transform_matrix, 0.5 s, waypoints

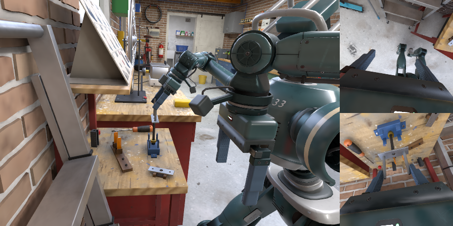R 425 -239 207, 57 1 -82, -1 100 0, 70. L 320 266 227, 0 0 -100, 0 -100 0, 110. Base. Camera 491 575 444, -15 -94 -32, -99 13 6
right matrix: -0.824 -0.009 0.567 0.425 -0.005 1.000 0.007 -0.239 -0.567 0.003 -0.824 0.207; gripper: 0.070
left matrix: 1.000 0.000 0.000 0.320 0.000 -1.000 0.000 0.266 0.000 0.000 -1.000 0.227; gripper: 0.110
base: 0.000 0.000 0.000

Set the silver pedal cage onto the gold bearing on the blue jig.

right matrix: -0.824 -0.008 0.567 0.426 -0.005 1.000 0.007 -0.240 -0.567 0.003 -0.824 0.154; gripper: 0.064
